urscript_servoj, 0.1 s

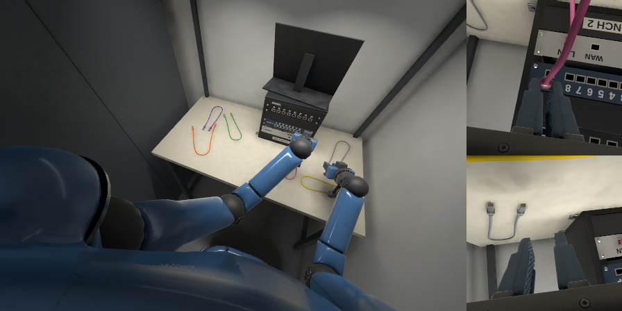R joints 12 8 105 16 -62 -18, 639 -276 84, 79 8 -61, -10 99 0, 26. L joints -35 32 81 -20 -59 24, 696 -132 169, 82 -21 -54, 23 97 -3, 11. Torso joints 665. Base. Camera 100 23 742, 56 19 -81, 32 -95 0
servoj([0.2036, 0.1310, 1.8310, 0.2746, -1.0904, -0.3220]) # right
rq_move(185) # right
servoj([-0.6085, 0.5498, 1.4202, -0.3563, -1.0236, 0.4206]) # left
rq_move(226) # left
set_torso([0.665])
set_base([0.000, 0.000, 0.0000])

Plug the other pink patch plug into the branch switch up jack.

servoj([0.2021, 0.1311, 1.8316, 0.2722, -1.0905, -0.3197]) # right
servoj([-0.6027, 0.5433, 1.4083, -0.3565, -0.9841, 0.4172]) # left
rq_move(240) # left
set_base([0.000, 0.000, 0.0001])
